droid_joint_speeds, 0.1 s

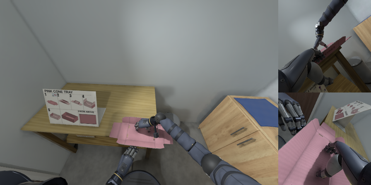R joints 25 17 -49 82 57 -60 -49, 447 2 817, 1 1 -100, 10 99 1, 76, tips 14 0 124, 21 92 125, 4 90 125, -12 92 122, -28 94 107. L joints -40 2 -14 94 -28 27 15, 280 50 796, 62 -30 -72, -65 32 -69, 77, tips 15 -1 124, 21 -93 125, 4 -92 125, -12 -89 122, -27 -94 107. Torso joints 826. Base. Camera 129 7 1541, 72 6 -70, 8 -100 0

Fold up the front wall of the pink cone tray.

[0.01, 0.00, 0.00, 0.00, 0.00, -0.01, 0.01, 0.21, 0.000, 0.000, 0.000, 0.000, 0.000, 0.000, 0.000, 0.000, 0.000, 0.000, 0.000, 0.000, 0.000, 0.000, 0.000, 0.06, 0.40, -0.39, 0.75, -0.01, -1.29, 0.29, 0.19, 0.000, 0.000, 0.000, 0.000, 0.000, 0.000, 0.000, 0.000, 0.000, -0.004, -0.012, -0.002, 0.000, 0.000, 0.000, -0.002, 0.000, 0.000, 0.00]
